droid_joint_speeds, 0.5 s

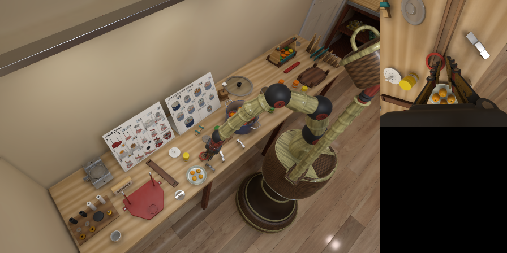R joints -44 19 41 93 -12 19 -52, 446 377 41, 16 6 -99, -94 -30 -17, 16. Torso joints 246. Base. Camera 4 981 1435, 41 -40 -82, -70 -72 0

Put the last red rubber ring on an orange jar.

[0.00, 0.04, 0.01, -0.03, -0.02, -0.03, 0.01, 0.88, 0.000, 0.000, 0.000, 0.000]
